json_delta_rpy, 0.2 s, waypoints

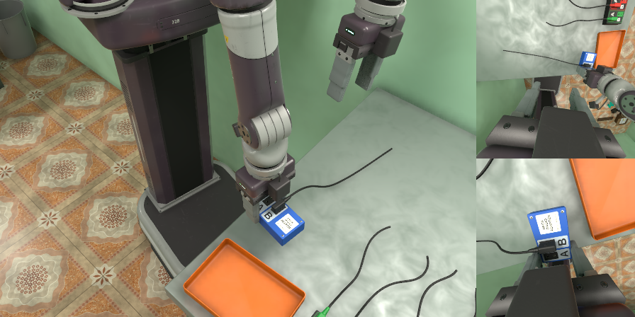R 416 -88 866, 1 7 -100, 4 -100 -7, 55. L 414 79 1070, 2 -15 -99, 0 -99 15, 60. Camera 741 -391 1519, -52 38 -76, 59 81 0

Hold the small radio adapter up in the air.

{"right": {"position": {"x": -0.7, "y": -17.8, "z": 35.0}, "rotation": {"roll": 25.4, "pitch": -3.3, "yaw": 1.5}, "grip": 0.47}, "left": {"position": {"x": 30.9, "y": -59.3, "z": -50.0}, "rotation": {"roll": -24.3, "pitch": -4.6, "yaw": 0.9}}}
